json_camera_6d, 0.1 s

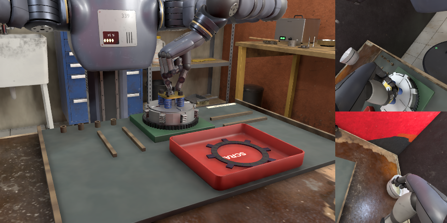R -341 -190 470, -2 95 31, 1 31 -95, 96, tips 15 -12 123, 21 106 124, 4 106 125, -13 107 122, -28 104 102. L 16 -65 709, -1 95 31, 99 -2 10, 0, tips 16 -37 124, 16 -56 126, 7 -45 62, -10 -43 56, -22 -42 51. Camera 268, 2 -95 -31
{"right": {"position": [-0.341, -0.190, 0.470], "rotation": [1.000, 0.011, 0.015, 0.011, 0.310, -0.951], "gripper": 0.096, "thumb": [0.015, -0.012, 0.123], "index": [0.021, 0.106, 0.124], "middle": [0.004, 0.106, 0.125], "ring": [-0.013, 0.107, 0.122], "little": [-0.028, 0.104, 0.102]}, "left": {"position": [0.016, -0.065, 0.709], "rotation": [-0.104, -0.312, 0.944, 0.994, -0.018, 0.103], "gripper": 0.000, "thumb": [0.016, -0.037, 0.124], "index": [0.016, -0.056, 0.126], "middle": [0.007, -0.045, 0.062], "ring": [-0.010, -0.043, 0.056], "little": [-0.022, -0.042, 0.051]}}

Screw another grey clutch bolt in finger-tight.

{"right": {"position": [-0.341, -0.190, 0.470], "rotation": [1.000, 0.011, 0.016, 0.011, 0.310, -0.951], "gripper": 0.096, "thumb": [0.015, -0.012, 0.123], "index": [0.021, 0.106, 0.124], "middle": [0.004, 0.106, 0.125], "ring": [-0.013, 0.107, 0.122], "little": [-0.028, 0.104, 0.102]}, "left": {"position": [0.016, -0.065, 0.709], "rotation": [0.359, -0.284, 0.889, 0.933, 0.117, -0.339], "gripper": 0.000, "thumb": [0.016, -0.051, 0.119], "index": [0.019, -0.040, 0.120], "middle": [0.007, -0.045, 0.062], "ring": [-0.010, -0.044, 0.055], "little": [-0.021, -0.042, 0.052]}}
